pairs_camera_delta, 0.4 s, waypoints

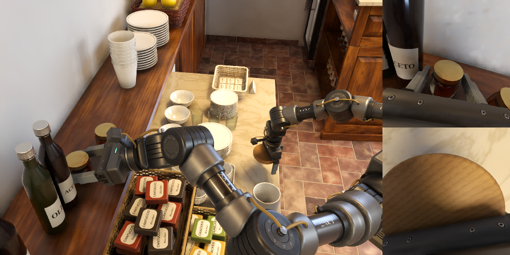R 359 162 1684, 0 76 65, -20 -63 75, 108. L -258 88 826, -96 19 21, 4 -64 77, 67. Camera 1255, 0 -77 -64

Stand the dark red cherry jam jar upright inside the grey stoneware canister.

R: position x=+0 y=+0 z=+0 rotation rx=-0.5 ry=-0.1 rz=-0.4 grip=-10 | L: position x=-5 y=+1 z=+0 rotation rx=+0.4 ry=+0.0 rz=+0.5
